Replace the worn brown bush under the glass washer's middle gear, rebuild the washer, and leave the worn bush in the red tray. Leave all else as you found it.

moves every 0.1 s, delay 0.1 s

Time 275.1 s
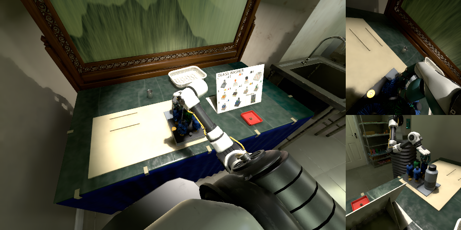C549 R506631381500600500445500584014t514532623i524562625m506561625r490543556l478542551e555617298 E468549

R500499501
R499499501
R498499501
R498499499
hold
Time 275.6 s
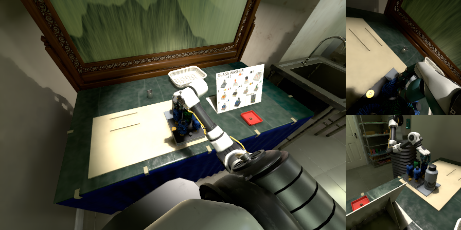C549 R506631381500600500445500584014t514533623i524562625m506561625r490543556l478542551e555617298 E468549

R499502498t504517494i498489496m500493497
R499504498
hold
R500504499
hold
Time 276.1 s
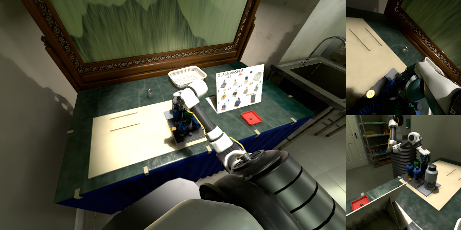C549 R506631381499600501445499584014t515532623i524561625m506561624r490543556l478542551e555617298 E468549

hold
R499504499
R499502499
R499498499
R499495499
R499492499
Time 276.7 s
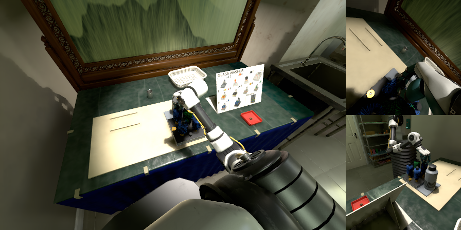C549 R506631381500600500445500584014t515532623i524561625m506561624r490543556l478542551e555617298 E468549

R499490499
hold
hold
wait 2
R499500500
R499501500
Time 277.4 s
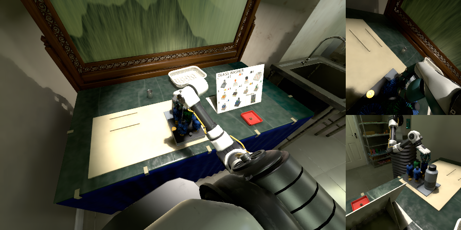C549 R506629381500600500445500584014t515532623i524561625m506561624r490543556l478542551e555616299 E468549

R500502500
R501502499
R500502500
hold
R497499500
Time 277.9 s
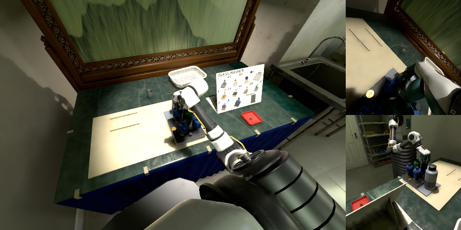C549 R506631381500600500445500584014t515532623i524561625m506561624r490543556l478542551e555617298 E469549

R497498499
R497499497t502517495m500494498
hold
R500499496
hold
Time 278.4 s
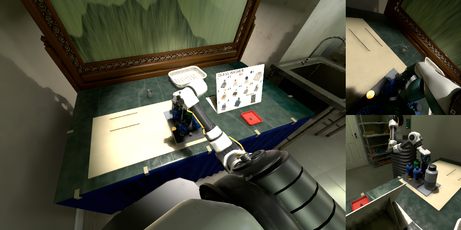C549 R505631381500600500445500584014t515532624i524561624m507561624r490543556l478542551e554617298 E468549

R502499498
R502499499
R502499500
R500499501
R499499501
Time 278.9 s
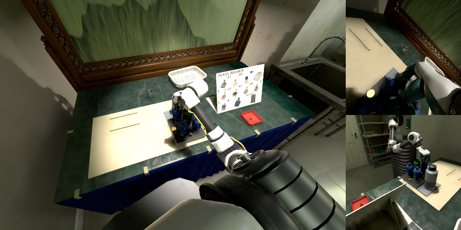C549 R506631381499600500445499584014t515532624i524561624m507561625r490543556l478542551e556617298 E468549

R498500501
R498500499
hold
R499502498
R499505498
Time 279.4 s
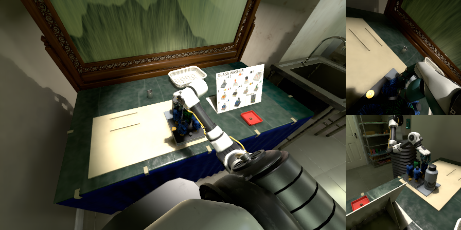C549 R506631381500600500445499584014t515532624i524561624m507561625r490543556l478542551e555617298 E468549

hold
hold
hold
hold
R500501499
R500497499
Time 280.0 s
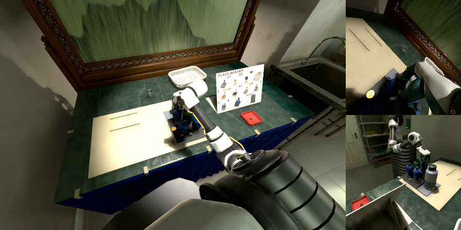C549 R506631381499600501445499584014t515532624i524561624m507561624r490543556l478542551e555617298 E468549

R500494499
R499491500
hold
hold
R499497498
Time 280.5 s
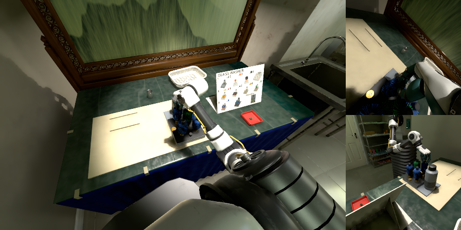C549 R506629381500600500445500584014t515532624i524561624m507561625r490543556l478542551e555616299 E468549

hold
hold
hold
R500500500
R500501500
R500502500
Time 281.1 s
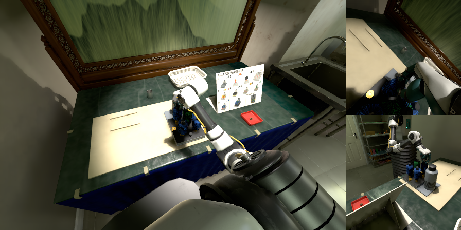C549 R506630381500600500445500584014t515532624i524561624m507561625r490543556l478542551e555616299 E468549

R499503499
R499504499
R499504499
R499504499
R499503499
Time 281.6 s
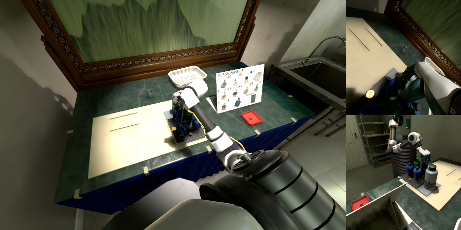C549 R506632381500600500445500584014t515532624i524561624m507561625r490543556l478542551e555617298 E468549

hold
hold
hold
R498502497501499498500t504525490i497486495m499490496
R496506496501499497500t504526489
R496510497501499497500t505528488i497484494m499488495
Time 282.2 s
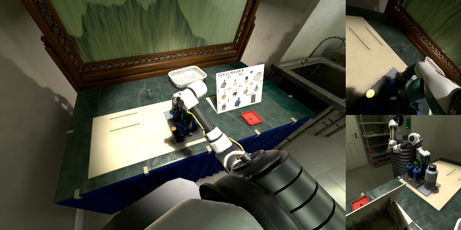C549 R506634381501600501445500583014t515532624i523561625m506561625r490543556l478542551e554618297 E468549

R498510498i498483494
R500510499
R501512498
R501513499
Rt503527488i497485495m499487494
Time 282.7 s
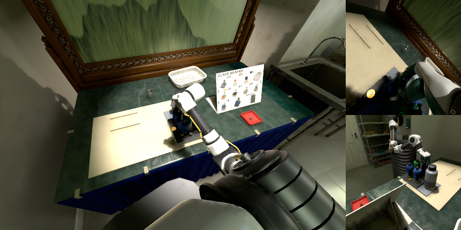C549 R505636382502600503444499583013t516534623i524562625m506561625r490543556l478542551e551620296 E468549

R500508499
R500503499
R500500499
R500498499
hold
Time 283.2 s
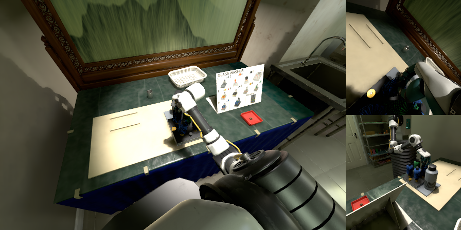C549 R505636381502600502444500583013t515534623i523562625m505561624r490543556l478542551e552619296 E468549

hold
Rt503521492i499488496m500490496
Rt501507498i500496499m500497499
Rt500499500i500501500m500501500
R500498499t500497500i499503500m500503500
Rt500496500i499505500m500505500
R499496499t500483500i500518500m500518500r500498504l500498504
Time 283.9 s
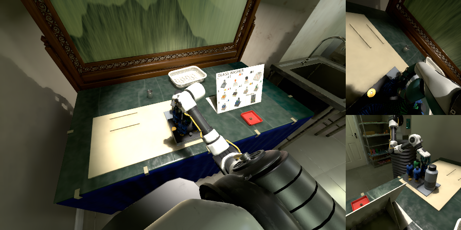C549 R505636381503600501444500583017t515531624i523564625m505562625r490543556l478542551e551619296 E468549

R499490499t500473501i500526500m501527501r500499503l500499503
R500480500501501500500t500478501i500520500m501521501r500498507l501498506
R505468502500504500500t500488500i500509500m501511500r500500504l501499502
R511462505500507500500r500500504l500500502
R523466511500512500500r500500502l500500502
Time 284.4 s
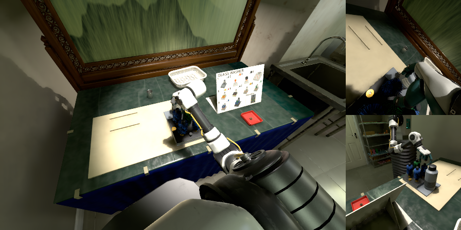C549 R506630381503600502446500584069t515505625i523589626m506589626r490541562l478539556e552618298 E468549

R534478516500517501500r500500502
R541487519500520501500r500500502
R543491520500521501500r500500502l501500502
R544492520500521500500r500499501
R543492520500521500500
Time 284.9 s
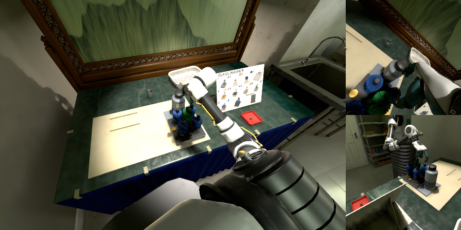C549 R521620389502600501470500595070t515504624i523589626m506589625r490541565l478539558e566608304 E468549

R543492520500521501500
R542492520500521501500
R542492519500520500500
R538492518500518500500
R530493514500515500500
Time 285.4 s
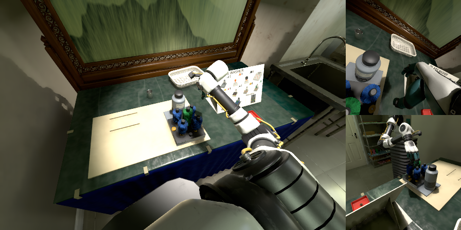C549 R542617398501600500504500600070t515504624i523589626m506589625r490540566l479539559e576597307 E468549

R520495509501510500500
R510497504501505500500
hold
hold
hold
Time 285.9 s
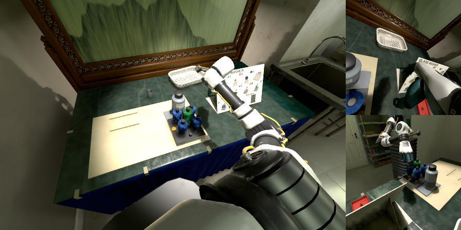C549 R552615403500600500519500598070t515504624i523589626m506589625r490540566l479539559e578594309 E468549

hold
hold
R498498499
hold
hold
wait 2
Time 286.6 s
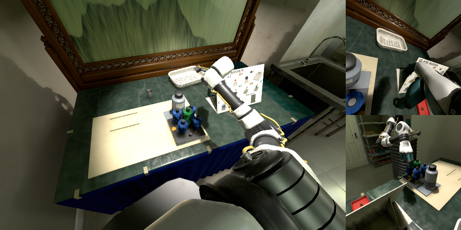C549 R551615403500600500519500598070t515504624i523589626m506589625r490540566l479539559e578594309 E468549

hold
hold
hold
hold
hold
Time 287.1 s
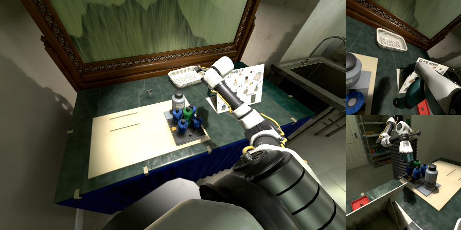C549 R551615403500600500519500598070t515504624i523589626m506589625r490540566l479539559e578594309 E468549

done
